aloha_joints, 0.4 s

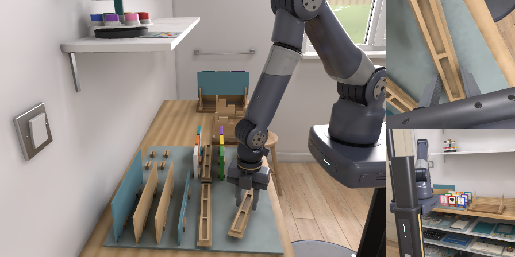R joints -20 54 102 1 23 -46, 421 135 37, 0 1 -100, -91 43 0, 36. Torso joints 591. Base. Camera 595 812 581, -3 -91 -40, -100 5 -2
[-0.351, 0.950, 1.789, 0.020, 0.395, -0.798, 0.33, 0.591, 0.000, 0.000, 0.000]

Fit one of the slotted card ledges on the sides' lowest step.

[-0.351, 0.780, 1.818, 0.015, 0.537, -0.793, 0.25, 0.591, 0.000, 0.000, 0.000]
